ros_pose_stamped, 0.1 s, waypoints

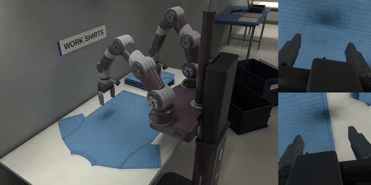R 343 -232 161, 0 0 -100, 0 -100 0, 94. L 507 76 135, 0 0 -100, 0 -100 0, 94. Base. Camera -377 989 904, 50 -71 -50, -83 -55 -4
right_pose: {position: {x: 0.3430, y: -0.2321, z: 0.1612}, orientation: {x: -1.000, y: 0.000, z: 0.001, w: 0.000}}
right_gripper: {position: 0.0940}
left_pose: {position: {x: 0.5069, y: 0.0763, z: 0.1352}, orientation: {x: -1.000, y: 0.000, z: 0.001, w: 0.001}}
left_gripper: {position: 0.0940}
base: {forward: 0.0000, left: 0.0000, turn_left: 0.000}

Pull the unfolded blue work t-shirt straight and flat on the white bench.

right_pose: {position: {x: 0.3478, y: -0.2313, z: 0.1614}, orientation: {x: -1.000, y: 0.000, z: 0.001, w: 0.000}}
right_gripper: {position: 0.0640}
left_pose: {position: {x: 0.5108, y: 0.0801, z: 0.1344}, orientation: {x: -1.000, y: 0.000, z: 0.001, w: 0.000}}
left_gripper: {position: 0.0640}
base: {forward: -0.0002, left: 0.0003, turn_left: 0.000}
